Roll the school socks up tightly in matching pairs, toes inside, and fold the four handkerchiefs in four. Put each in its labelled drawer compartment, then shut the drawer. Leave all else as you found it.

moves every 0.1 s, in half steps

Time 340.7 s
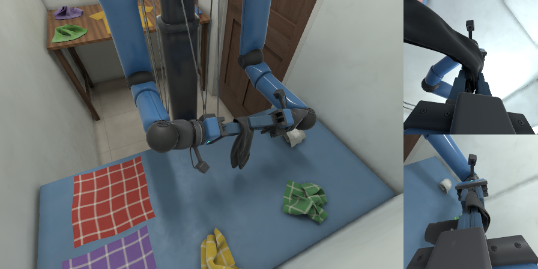C553 R533608337592525532535412468005e450610391 L534606339408476468534412467024e552610429

hold
hold
L500500500500500500490
L500500500500500500490
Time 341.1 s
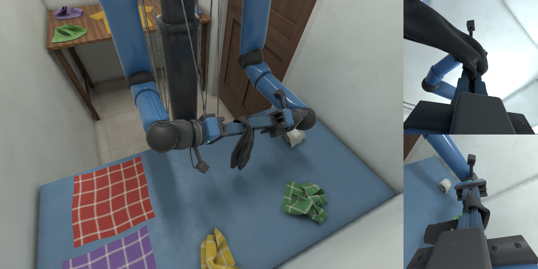C553 R533608337592524532534412468005e450610391 L534606339408476468534412467013e552610429

L501500498500500500494
L501500496500500500494
L500500496500498500494
hold
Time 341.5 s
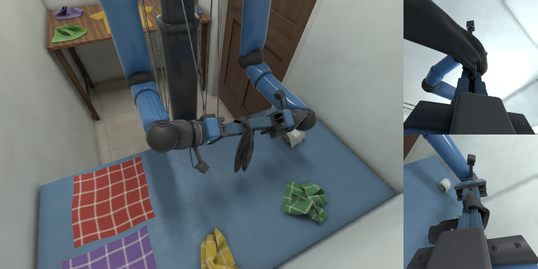C553 R533608337592524531534412468005e450610391 L534607339408476468534412467010e552610428

hold
L501498498500500500495
L501498498500500500495
L501498496500500500495
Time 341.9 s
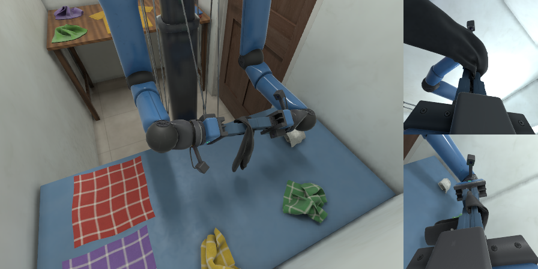C553 R533608337592524531534412468005e450610391 L534607339408476469534412467009e552610428

hold
hold
hold
hold
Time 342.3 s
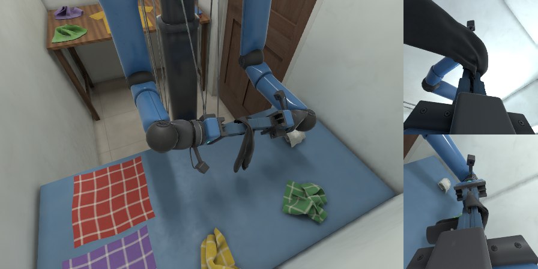C553 R533608337592524531534412468005e450610391 L534607339408476469534412467009e553610428

hold
hold
L501498498500498500500
hold
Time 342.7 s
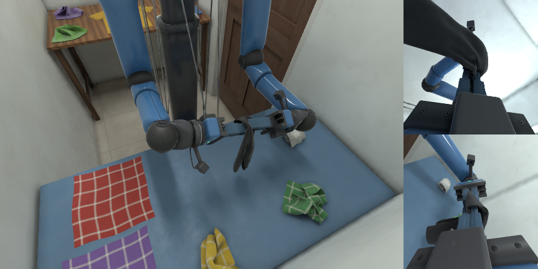C553 R533608337592524531534412468005e450610391 L534607339408476469535412467009e552610428

hold
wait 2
R500500500500500500500
hold
hold
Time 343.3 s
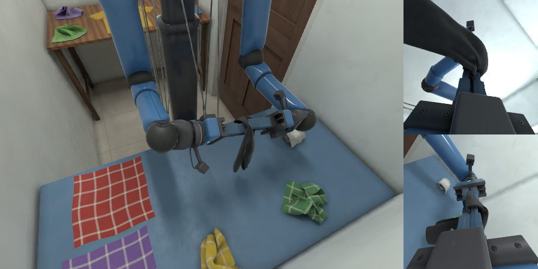C553 R533608336592524531534412467005e450610391 L534607339408476468535412467009e552610428

hold
R500500500500500500500
hold
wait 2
R500500500
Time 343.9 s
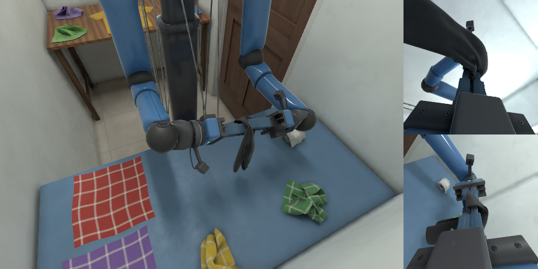C553 R533608336592524531533412467005e450610391 L534607339408476468535412467009e552610428

hold
hold
hold
R499500502500500500510
R499500502500500500508
